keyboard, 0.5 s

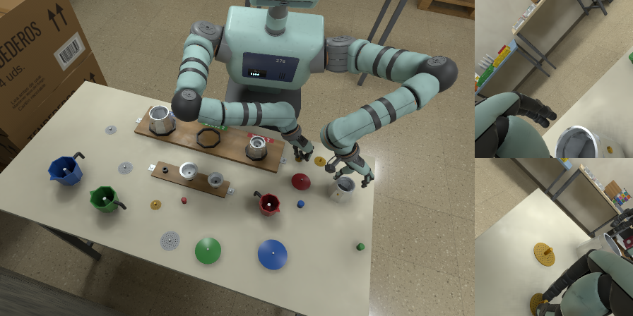R 256 814 546, 0 100 0, 86 -1 -50, 0, tips 12 30 104, 14 46 105, 6 37 62. L 377 740 414, 0 100 0, -97 0 26, 72, tips 13 3 105, 18 -82 106, 3 -82 105. Base. Camera 821, 4 83 55, 100 -4 0

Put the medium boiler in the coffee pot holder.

R> a21 r41 w3 e14 middle 0 0 -1
